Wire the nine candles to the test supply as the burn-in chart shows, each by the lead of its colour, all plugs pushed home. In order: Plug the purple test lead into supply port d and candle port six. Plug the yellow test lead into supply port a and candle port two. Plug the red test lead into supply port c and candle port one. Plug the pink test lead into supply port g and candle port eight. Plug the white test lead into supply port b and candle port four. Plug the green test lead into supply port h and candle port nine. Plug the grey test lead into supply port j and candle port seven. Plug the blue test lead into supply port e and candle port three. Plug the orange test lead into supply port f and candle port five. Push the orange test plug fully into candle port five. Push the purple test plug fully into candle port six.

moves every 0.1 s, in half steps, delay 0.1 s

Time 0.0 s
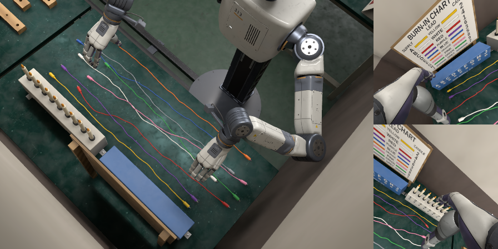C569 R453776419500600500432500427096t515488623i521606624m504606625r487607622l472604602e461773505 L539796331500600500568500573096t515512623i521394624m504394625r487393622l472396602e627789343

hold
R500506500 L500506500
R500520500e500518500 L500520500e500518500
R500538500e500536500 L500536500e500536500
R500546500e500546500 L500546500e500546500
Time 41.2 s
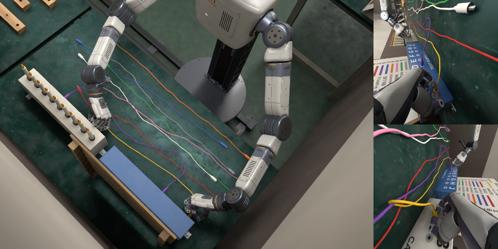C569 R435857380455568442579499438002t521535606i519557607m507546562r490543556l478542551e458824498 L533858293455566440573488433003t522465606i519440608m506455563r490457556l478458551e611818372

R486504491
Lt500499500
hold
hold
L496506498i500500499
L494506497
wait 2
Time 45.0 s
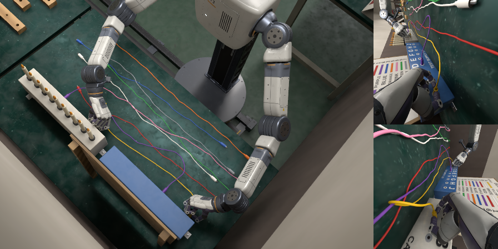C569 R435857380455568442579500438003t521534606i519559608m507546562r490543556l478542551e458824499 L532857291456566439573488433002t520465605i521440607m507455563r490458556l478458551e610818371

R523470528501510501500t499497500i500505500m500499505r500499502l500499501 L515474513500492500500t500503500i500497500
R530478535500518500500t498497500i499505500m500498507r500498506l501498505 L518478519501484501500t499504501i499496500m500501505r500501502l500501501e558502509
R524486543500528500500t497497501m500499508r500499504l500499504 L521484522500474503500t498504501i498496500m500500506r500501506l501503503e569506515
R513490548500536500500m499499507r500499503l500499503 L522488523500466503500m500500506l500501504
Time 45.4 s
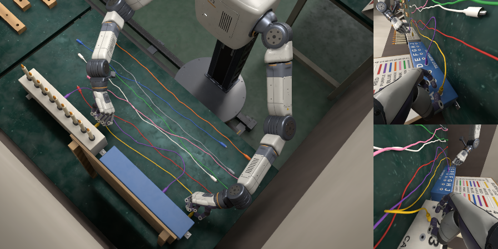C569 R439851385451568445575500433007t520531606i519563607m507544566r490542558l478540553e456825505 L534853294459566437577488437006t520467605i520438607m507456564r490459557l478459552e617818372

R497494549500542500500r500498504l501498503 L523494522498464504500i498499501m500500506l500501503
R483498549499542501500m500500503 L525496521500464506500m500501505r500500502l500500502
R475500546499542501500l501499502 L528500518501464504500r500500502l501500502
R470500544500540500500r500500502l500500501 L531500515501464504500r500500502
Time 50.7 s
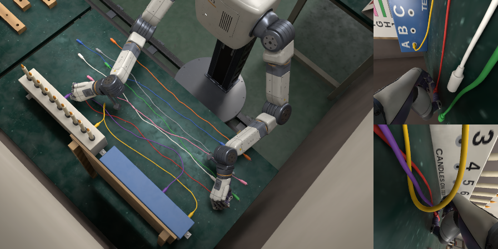C569 R411869428454567559419497441001t517535605i518558607m507544564r490541558l478541552e480842492 L571869305553567447569502572001t517465606i518442608m507456566r490460559l479460553e624846400

R515490516501494499500t501510496i502490495l500500501 L494478503501504501500
R525484529501484499500t501510495i502489495m500500501 L491462505501512501500t501488494i502511494m500499498r500499498
R529470533503474500500t501511494i502489494 L488454508503520503500t501493496i501507496m500499498l500499499
R526454528504466499500 L483458511504528504500
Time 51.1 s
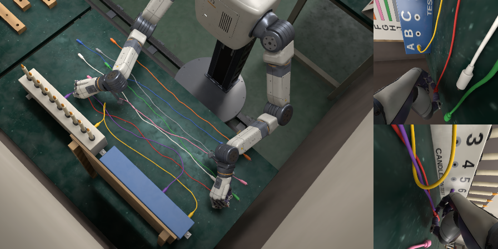C569 R415866432451567556424498435001t517535606i518558608m507545564r490542558l478541552e480845497 L570864305550567445573502569001t517465606i518442608m507455563r490459557l479459552e625845399

R518440510504462499500t502513493i503487493l501500500 L473466509507532504500r499499499
R516436493504460499500m500500499r500501499l500500499 L466476510507534504500
R521446475506460500500t502514492i503486492 L459482512507534504500
R531466460506458500500t502513493i503487492 L457488513506534503500t501492496r500499500
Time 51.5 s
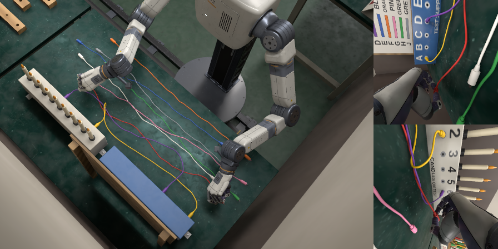C569 R418855432437565543444500417001t517535606i518558608m507544564r490542557l478541552e477846508 L563858307535571439586502551001t517465606i518442608m507455562r490458556l478458551e631840396

R538484447504458499500t501509496i502491495m500501499r500501499l500501499 L457490513504532502500i501507497
R543494443504460499500t501507497i501493496 L457494513506532500500t501491496i501508496
R543498443503460500500t501509495i502491495 L456494511506532500500t501493497i501507497
R543502443503458500500t501508496i501492496r500500499 L456494511504534502500t502491496i502508496
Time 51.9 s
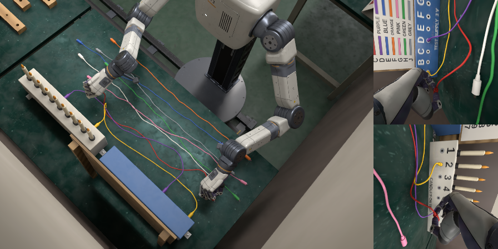C569 R426851422428564526469503405002t517535606i518558608m507545563r490543556l478542551e475844509 L554856310520573435595501531001t517465606i518442608m507455562r490457556l478458551e633836392

R541502445501458499500t502509495i502491495 L457494513501534501500t502489494i502510494
R543500443503460497500t502510494i502490494 L456494514501534501500t502488493i502511493
R543500443504460499500t502512493i503489493 L454492513500534500500t502486492i502512492
R543502443504458499500t502514493i503487493 L456494511500532500500t502485491i503514492
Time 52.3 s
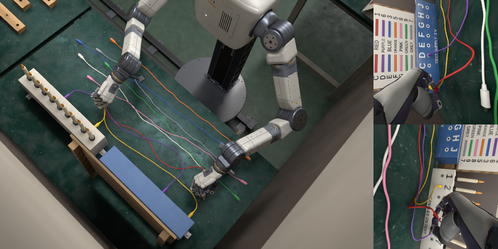C569 R434852409423564506497506400002t518535606i519558608m507545563r490543556l478542551e474843508 L544854312505574433600501508001t517465606i518442608m507455562r490457556l478458551e634832388

R541502445503458500500t502515492i502486492 L457494513500532500500i503514491
R541500445503458500500i501485491 L456492514499532501500
R541500445503460497500t502516491 L456492511496534501500t502484491
R543500443503458497500 L454496510496534501500
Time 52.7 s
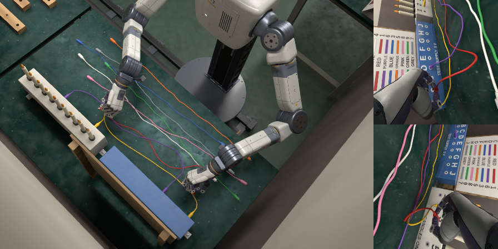C569 R443852397424564486526509404001t517535606i518557608m507545563r490543556l478542551e471841505 L535853315490573433599500485001t517465606i519442608m507455562r490457556l478458551e632828383

R536504442504458499500 L455500504496534501500
R524508438504458499500 L455504499496532501500
R509512442504458499500 L458506490494532503500
R493516452503458497500 L461512482494534503500
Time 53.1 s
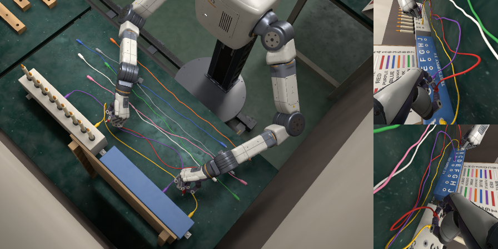C569 R450853385432565467552511415001t517535606i518558608m507545563r490543556l478542551e467836500 L525853315474571434593500463001t517465606i519442608m507455562r490457556l478458551e628825380

R483514467501462499500 L471512481494532503500t502486492i502513492
R484510483501468499500 L482508487494526503500t502487493i502512493
R490504493501478499500 L493504493494518503500t501492496i500508496r500499499
Rt503514492i503487491 L497502497t501493496i499507496
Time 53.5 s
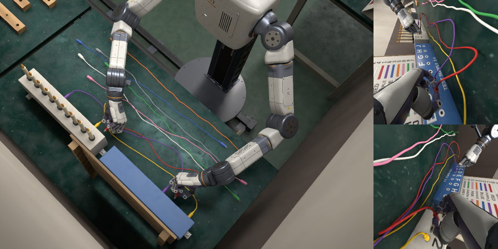C569 R448855378442566453571513431001t517535606i518558609m507545563r490543556l478542551e462829496 L519855312460568438584500445001t518464606i521442608m507455562r490457556l478458551e621825377

Rt502509495i502491494m500500499
R500502500t502507497i502493496
Rt501507496
Ri501493496
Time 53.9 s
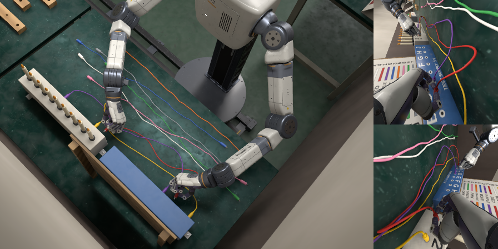C569 R448855378443567451573512432001t518535606i519558608m507545562r490543556l478542551e461827496 L519855312458567439582500443001t517465606i518442608m507455562r490456556l478458551e620825377

hold
hold
hold
R497502497506500495500t501508496 L499504496501510499500t501492495
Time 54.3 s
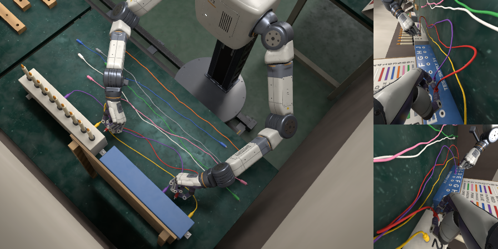C569 R448855378443567451573512432002t517535606i518557608m507545562r490543556l478542551e461827496 L519855312458567439583500444001t517465606i518442608m507455562r490456556l478458551e620825377

R493506493512500489500i502492495 L496508493501522499500t501491495
R492508488515502486500 L495510491501528499500
R493510490513502488500 L495512491501526499500
R493508493509502492500 L493508493503518500500
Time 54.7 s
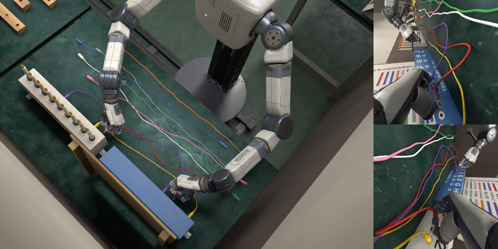C569 R447857376448574457573512433002t517535606i519557608m507545562r490543556l478542551e461825493 L518857311451568445574499432001t517465606i518442608m507455562r490456556l478458551e616824376

R495506494 L495504494
R496504496 L494502497
R496500496 L496500496
L496500496
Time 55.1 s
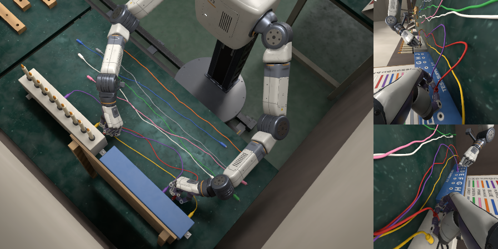C569 R446858375450576459573512433002t517535606i519557608m507545562r490543556l478542551e461824489 L516857310448568449570500428001t517465606i518442608m507455562r490456556l478458551e611823375

R496498496 L496500496
R495500494 L496500496
R493500493 L495500494
Rt502511495i501491495
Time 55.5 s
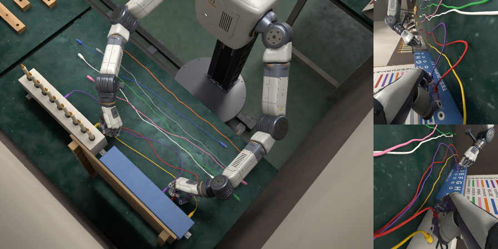C569 R445858375450576459573512433002t518535606i519557608m507545562r490543556l478542551e461823489 L516857309448568449570500428001t517465606i518442608m507455562r490456556l478458551e610823374

Rt501512494i501489494m500500501 Lt502490495i502509495
Rt502514493i502488493 Lt501488494i502511494
Rt502516492i503486492 Lt501486493i502513493
Rt502518490i503485490 Lt502485492i503514492
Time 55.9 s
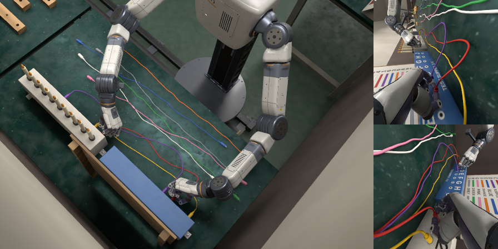C569 R445858374450576459573512433002t518535606i518557608m507545563r490543556l478542551e461823488 L516857309448568449570500428001t518465606i518442608m507455562r490456556l478458551e609823374

Rt502518489i504484490 Lt502483490i502515490
Lt502482489i500516489
hold
hold
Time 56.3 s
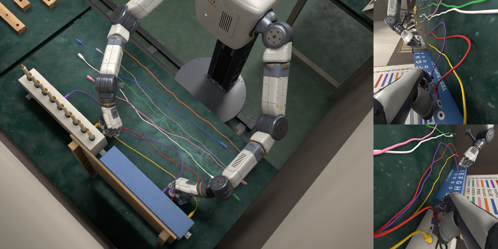C569 R445858374450576459573512433001t519535606i518558608m507545563r490543556l478542551e461823488 L516857309448568449570500428001t518465606i519442608m507455562r490456556l478458551e609823374

hold
hold
hold
L496502498
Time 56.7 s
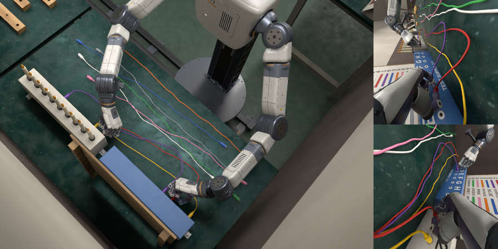C569 R445858374450576459573512433001t519535606i518558608m507545563r490543556l478542551e461823488 L516857309448568449570500429001t518465606i520442608m507455562r490456556l478458551e609823374

hold
hold
R493502498
R490502495 L493502496
R487502493 L490502493
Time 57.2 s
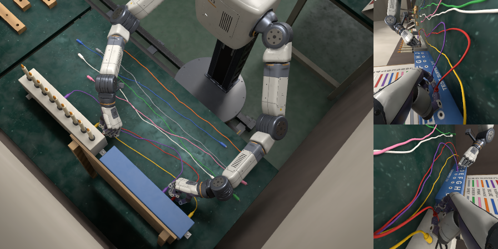C569 R445858374450576459573512433001t519535606i518558608m507545563r490543556l478542551e461823488 L516857309448568449570500429001t518465606i520442608m507455562r490456556l478458551e609823374

R485502490 L488502490499498501500
R482504490 L485502487
R481504488 L485502484
R479504487 L484502483
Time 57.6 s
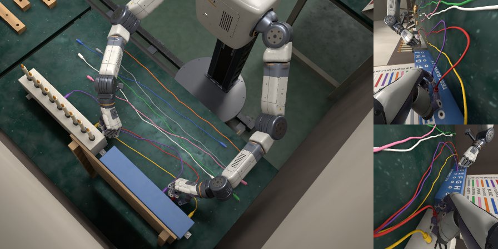C569 R445858373450576459573512433001t521535606i518558608m507545563r490543556l478542551e462823486 L515857308448568448570500429001t518465606i520442608m507455562r490456556l478458551e607822374

R476504484 L479504481
R475504482t498517490 L479504481
L482504484
hold
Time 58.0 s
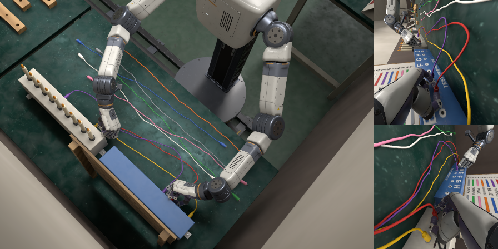C569 R444858373450576459573512433001t521535606i518557608m507545563r490543555l478542551e462822485 L514857306448568448570500429001t519465606i520442608m507455562r490456556l478458551e604822373

hold
hold
R489502491t499516491i503485491 Lt501483490
R499500499499504501500t499508497i501493497
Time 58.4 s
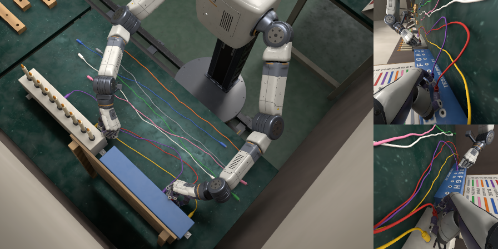C569 R444858373450576458574512433001t521535606i518557608m507545563r490543555l478542551e462822486 L514857306448568448570500429001t519465606i520442608m507455562r490456555l478458551e604822373

R504504507490502510500t500499500i500501500 L488504487
R508508512483498516500t500497501i499502500
R507508510487496512500t501497500
R501506504494498505500t501499500
